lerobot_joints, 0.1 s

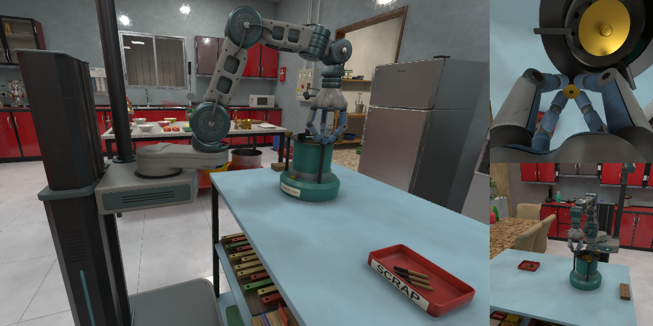R joints 24 -15 13 93 -1 75 21, 585 -128 234, -1 0 -100, 87 -49 -1, 19, tips 0 -18 157, 18 0 157, 0 20 157, -20 0 157. Torso joints 579. Base. Camera 71 -758 374, 33 90 -29, 94 -34 2
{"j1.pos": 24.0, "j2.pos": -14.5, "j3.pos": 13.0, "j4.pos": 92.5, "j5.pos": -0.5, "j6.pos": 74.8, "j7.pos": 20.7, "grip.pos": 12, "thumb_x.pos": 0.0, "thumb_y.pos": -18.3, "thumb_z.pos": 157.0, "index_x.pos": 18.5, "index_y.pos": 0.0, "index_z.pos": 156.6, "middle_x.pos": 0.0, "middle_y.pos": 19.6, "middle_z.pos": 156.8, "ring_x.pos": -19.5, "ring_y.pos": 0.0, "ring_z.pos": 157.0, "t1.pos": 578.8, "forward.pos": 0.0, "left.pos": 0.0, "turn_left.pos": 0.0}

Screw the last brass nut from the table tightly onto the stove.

{"j1.pos": 19.7, "j2.pos": -8.4, "j3.pos": 12.4, "j4.pos": 93.2, "j5.pos": -0.1, "j6.pos": 74.5, "j7.pos": 47.4, "grip.pos": 2, "thumb_x.pos": 0.0, "thumb_y.pos": 1.5, "thumb_z.pos": 146.1, "index_x.pos": -8.3, "index_y.pos": 0.0, "index_z.pos": 139.8, "middle_x.pos": 0.0, "middle_y.pos": -9.1, "middle_z.pos": 139.1, "ring_x.pos": 9.2, "ring_y.pos": 0.0, "ring_z.pos": 139.1, "t1.pos": 578.9, "forward.pos": 0.0, "left.pos": 0.0, "turn_left.pos": 0.0}
